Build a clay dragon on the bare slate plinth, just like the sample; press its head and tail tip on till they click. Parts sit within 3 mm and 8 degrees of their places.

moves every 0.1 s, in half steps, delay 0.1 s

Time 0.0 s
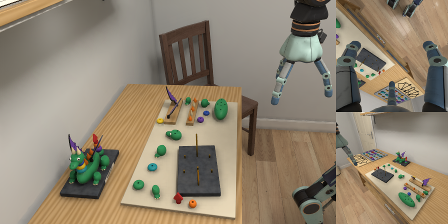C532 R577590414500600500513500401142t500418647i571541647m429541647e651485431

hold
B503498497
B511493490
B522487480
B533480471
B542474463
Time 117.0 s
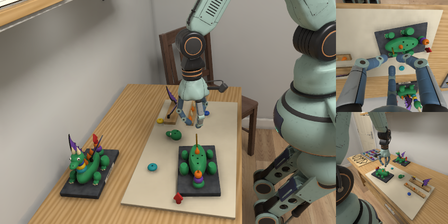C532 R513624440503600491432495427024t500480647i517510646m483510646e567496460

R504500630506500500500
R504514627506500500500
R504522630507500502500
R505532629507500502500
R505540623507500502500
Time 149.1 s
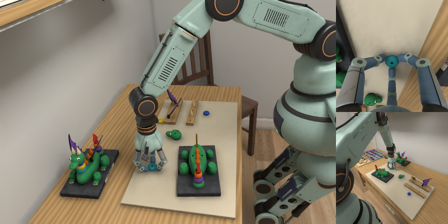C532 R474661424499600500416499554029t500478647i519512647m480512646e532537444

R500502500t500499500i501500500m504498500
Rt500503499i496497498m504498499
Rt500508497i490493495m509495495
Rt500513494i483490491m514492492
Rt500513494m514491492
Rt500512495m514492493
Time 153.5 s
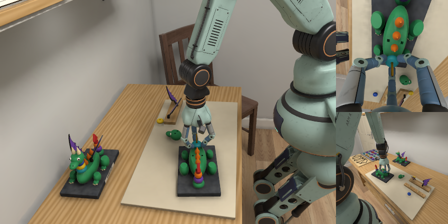C532 R513646431499600499408500540026t500479646i518511646m482511645e552508450

hold
Rt500506498i492495497m507496497
Rt500499500i499500500m500499500
Rt500498500i502501500m498501500
Rt500496500i503502500m497502500
hold
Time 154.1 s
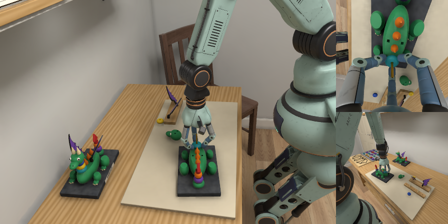C532 R513646431499600499408500540032t500475646i521512646m480512646e552508450

Ri502501500
Ri502501500
Ri502501500
R500490500i502501500
R500474500
R500472500t500499500m499501500
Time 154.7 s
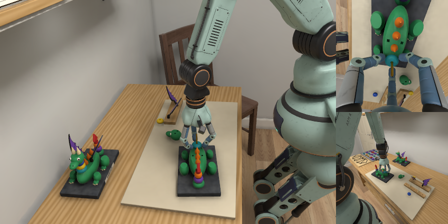C532 R512644431499600499409500540035t500474646i523513646m479513646e554507450

R500484500m498501500
R500496500i501500501m498501501
hold
Rt500499500
Rt500495500i496498501m495502500
hold
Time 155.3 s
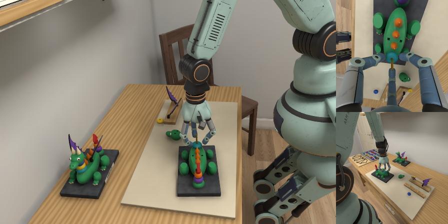C532 R513642431499600499408500540040t500472646i524513647m476514647e555506451

Ri496498500
Ri495497499m499501500
Ri494497499
hold
hold
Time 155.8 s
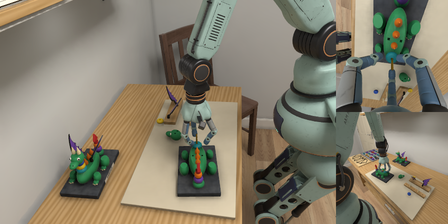C532 R513642431499600499408500540038t500468646i515509647m472516647e555506451

hold
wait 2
R500474500
R499448501
R493436513500504500500
R483440528500510500500
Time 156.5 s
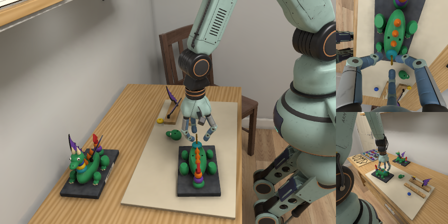C532 R512633432499600499409500541038t500468646i515509646m472516647e561501453

R464452555500516500500
R449470580501520499500
R440490597501526499500
R438508602500530500500
R439522604500532500500
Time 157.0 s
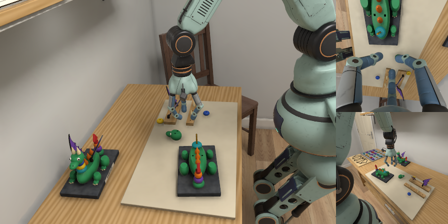C532 R501626451500600499418500557038t500468646i515509646m472516647e559501463

R439532604503532500500
R440540599503532500500
R442550595501534501500
R445562592501532501500
R448570587501528501500
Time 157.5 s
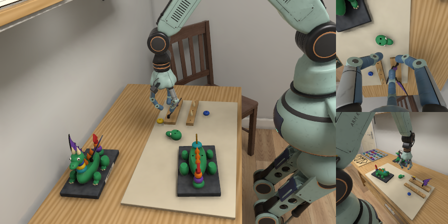C532 R484636478500600499439501579038t500468646i515509646m472516647e544515474

R458574569501524501500
R468576550501518501500
R481566529501512501500
R493548513501506501500
R497524503
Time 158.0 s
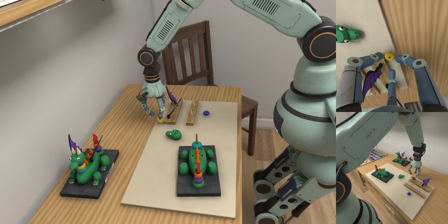C532 R475654493500600499454501589038t500468646i515509646m472516647e534530482

R500508500501502501500
hold
hold
hold
R499512499500498500500
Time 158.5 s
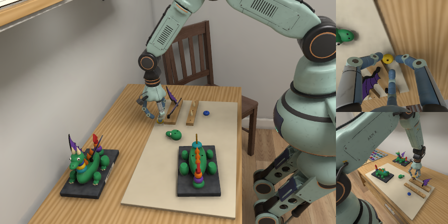C532 R475656493500600500455500589038t500468646i515509646m472516647e534531481

R497522497
R499524499
R500520500
R500512500
hold
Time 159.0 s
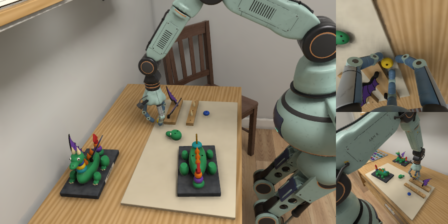C532 R475661493500600500454500589038t500468646i515509646m472516646e532534482

hold
R500500500
Rm499500501
hold
hold
Rt500509500m508495500
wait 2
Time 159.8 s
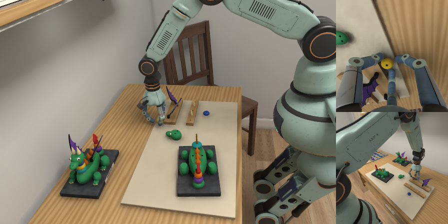C532 R475661493500600500454500589029t500476646i515509646m478513647e532534482

Rm504498500
Rt500503500
Rt500504500m503498500
Rt500505500
hold
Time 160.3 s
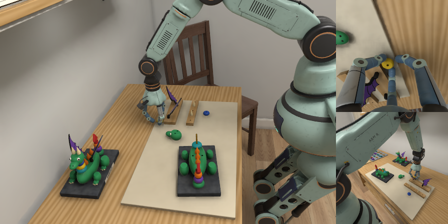C532 R475661493500600500454500589028t500477647i515509646m478513648e532534482

Rt500504499
Rt500503498
Rt500502497
Rt500501496
R500498500t500500497
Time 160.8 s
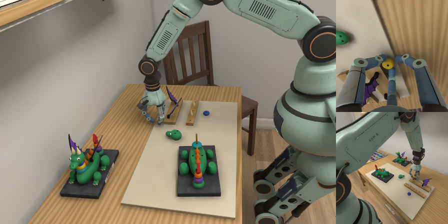C532 R475661493500600500454500589028t500478645i515509646m478513648e532534482

R501480496500496500500
R506456489500494500500t500500501
R520434464500486500500t500501504
R535426438500476500500t500503504m504497499
R545428417500468500500t500504503m505497499
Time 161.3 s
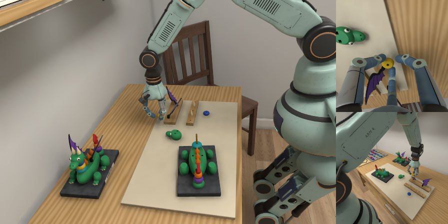C532 R479648485499600500445500583026t500477648i515509646m480511648e539523477

R552434407500464500500t500501500
R555440402500460497500t500499498m502499500
R555446399500456497500t500498498
R557452398499456499500
R560458395499456499500
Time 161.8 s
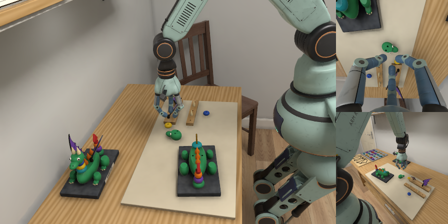C532 R494632459499600501418499557023t500478647i515509646m484510647e553506464

R560464392500458497500
R558472393500462497500
R554486403499468499500
R547500416499476499500
R531516443499484499500
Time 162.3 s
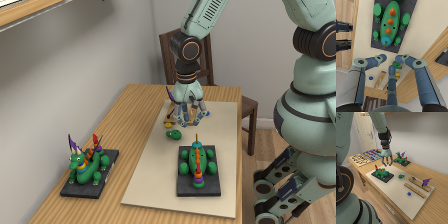C532 R509627432499600501404499528023t500477647i515509646m484510647e563499454

R516524471499490499500
R506518489
hold
hold
hold
hold
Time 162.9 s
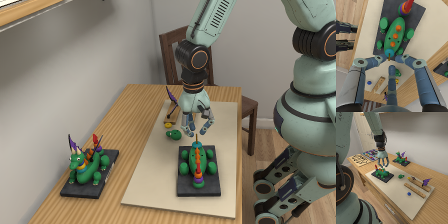C532 R511630428500600501403500524023t500477647i515509646m484510647e561501451

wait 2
R500488500
R500474500
R500470500
R500470500
R500470500
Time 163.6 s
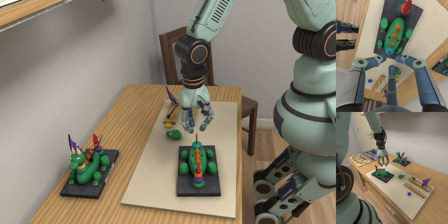C532 R511625428500600500403500524023t500477647i515509646m484510647e565498453

R500472500
R500484500
R500496500
hold
hold
hold
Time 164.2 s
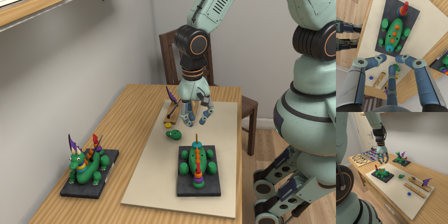C532 R511620428500600500403500524023t500477647i515509646m484510647e567497454

Rt500492500i502501500m493504499
hold
Rm492504499
Rm493504500
hold
hold
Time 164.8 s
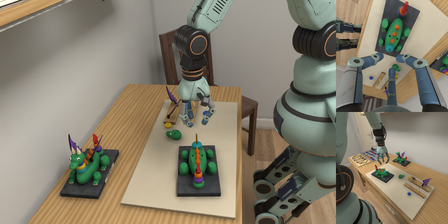C532 R511620428500600500403500524037t500470647i517510647m474515646e567497454

hold
hold
hold
R499486501
R497476506500498500500
R490484524500496500500
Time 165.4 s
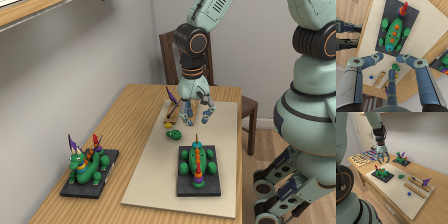C532 R511618429500600500403500523038t500469647i517510647m473516647e569496454

R479504545500492500500
R468526567500486500500
R460542583500480500500
R459554593500474500500
R459560593500472500500
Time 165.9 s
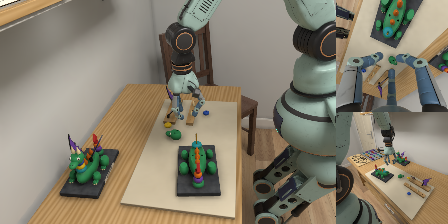C532 R501627450501600499400501505038t500469647i517510647m473516647e561500460

R460564588501470501500
R460568588501470501500
R460570588501470501500
R462572584501472501500
R465570573501476501500
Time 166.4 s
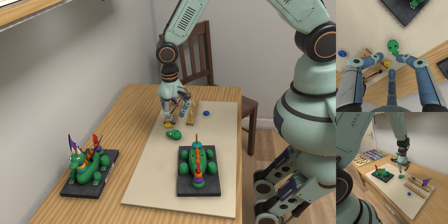C532 R491644472501600499402500480038t500469647i517510647m473516647e545514470

R472564560501482501500
R481552541501488501500
R490538521501494501500
R497520508501496501500
hold
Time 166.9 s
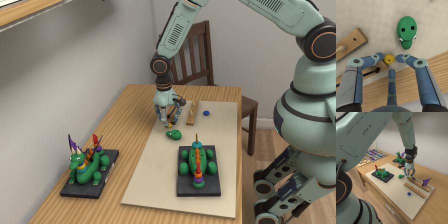C532 R487656481500600500405500470038t500469647i517510647m473516647e538524476

hold
hold
hold
R496510499
R494520500
R497526500
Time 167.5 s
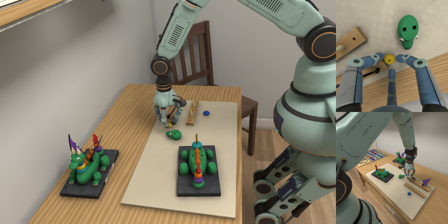C532 R486658481500600500405500470038t500469647i517510647m473516647e536525476

R500522500
R500512500
R500504500
hold
hold
Rt500510500i493496500m508495500
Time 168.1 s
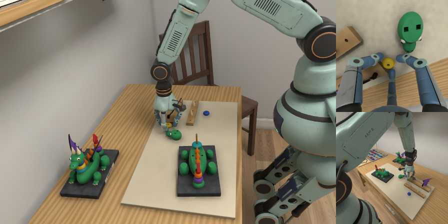C532 R486661481500600500405500470038t500469647i517510646m473516646e535527476

Rm507496501
Rt500510499i493496500
Ri494496499
Rt500505499i497498499
Rt500505499
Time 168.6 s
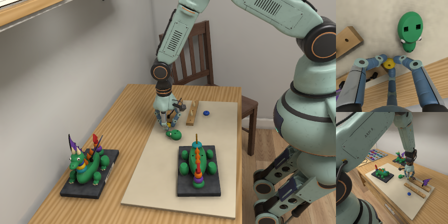C532 R486661481500600500405500470023t500479647i510506647m478513648e535527476

R499502499500502500500m502498500
Rt500504498i499499498
R500502500500500500500t500503498
Rt500502497i499499498
Rt500501498
